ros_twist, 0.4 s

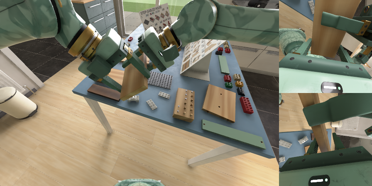R 469 24 268, 0 76 -65, 1 65 76, 45. L 400 19 279, 0 -64 -77, -1 -77 64, 85. Base. Head 0 50. Camera 190 0 482, 64 0 -77, 0 -100 0

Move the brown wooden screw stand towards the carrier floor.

right_twist: {linear: {x: -0.001, y: 0.000, z: 0.001}, angular: {x: 0.01, y: 0.00, z: 0.00}}
right_gripper: {position: 0.007}
left_twist: {linear: {x: 0.000, y: 0.000, z: 0.000}, angular: {x: 0.00, y: 0.00, z: 0.00}}
left_gripper: {position: 0.075}
cmd_vel: {linear: {x: 0.000, y: 0.000}, angular: {z: 0.000}}
head: {pan: 0.00, tilt: 0.00}
